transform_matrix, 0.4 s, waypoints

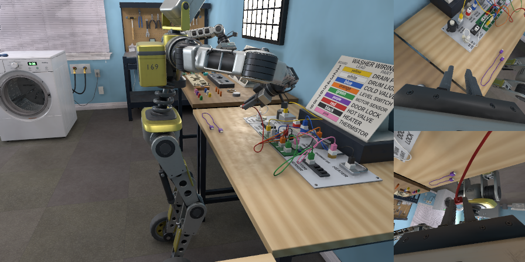R 306 -169 177, -48 59 -65, -51 -79 -34, 17. L 414 320 272, 25 -52 -81, -90 -43 0, 28. Base. Camera -142 -1190 515, 21 90 -39, 97 -22 0
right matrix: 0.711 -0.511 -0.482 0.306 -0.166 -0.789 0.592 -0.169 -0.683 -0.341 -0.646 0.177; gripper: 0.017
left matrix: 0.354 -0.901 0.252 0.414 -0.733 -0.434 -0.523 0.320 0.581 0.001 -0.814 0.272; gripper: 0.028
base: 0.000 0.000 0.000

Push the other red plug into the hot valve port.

right matrix: 0.931 -0.039 -0.363 0.383 0.200 -0.776 0.598 -0.153 -0.305 -0.629 -0.715 0.218; gripper: 0.000
left matrix: 0.355 -0.901 0.251 0.414 -0.733 -0.434 -0.523 0.320 0.580 0.001 -0.815 0.272
